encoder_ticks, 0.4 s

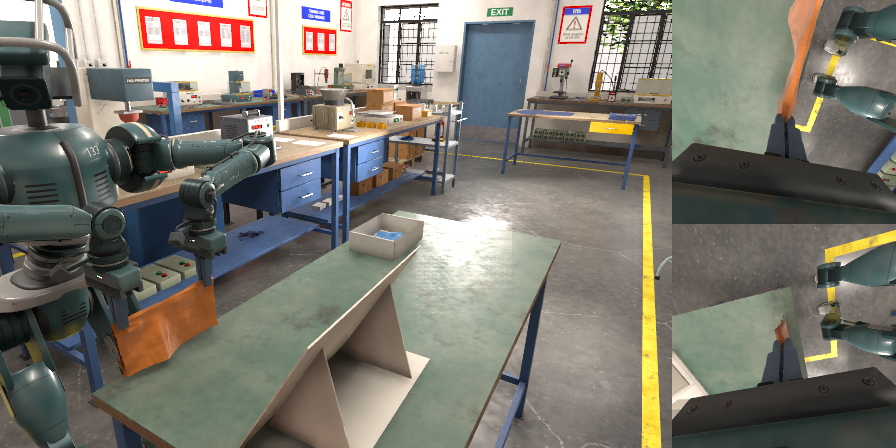R joints 99 30 -106 117 -88 76 -5, 367 -77 139, 0 1 -100, -100 -1 0, 2. L joints 95 43 -101 122 89 -82 -11, 367 138 140, 0 0 -100, -100 -1 0, 2. Torso joints 401. Base. Camera 1140 -503 621, -51 79 -33, 84 55 1
3177,2390,846,3381,1048,2916,1991,2,3124,2535,900,3435,3061,1120,1928,2,401,0,0,2048

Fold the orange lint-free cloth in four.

3169,2397,834,3470,1012,2908,2076,3,3119,2548,881,3523,3030,1128,2006,3,405,0,0,2048
